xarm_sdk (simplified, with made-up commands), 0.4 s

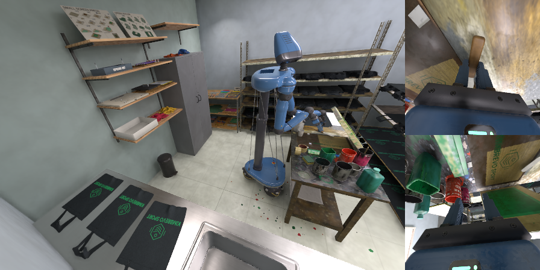R 437 -97 268, 59 0 -81, 0 100 0, 46. L 531 282 39, 13 -8 -99, 56 83 0, 21. Base. Camera 47 -1705 1116, -44 73 -52, 89 44 -13
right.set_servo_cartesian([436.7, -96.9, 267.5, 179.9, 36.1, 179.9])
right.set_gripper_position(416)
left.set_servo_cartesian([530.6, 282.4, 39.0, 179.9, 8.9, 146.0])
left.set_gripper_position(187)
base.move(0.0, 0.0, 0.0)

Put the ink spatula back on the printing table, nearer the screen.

right.set_servo_cartesian([436.9, -96.9, 267.4, 179.9, 36.1, 179.9])
left.set_servo_cartesian([566.0, 335.6, 38.9, 180.1, 8.9, 163.1])
left.set_gripper_position(0)
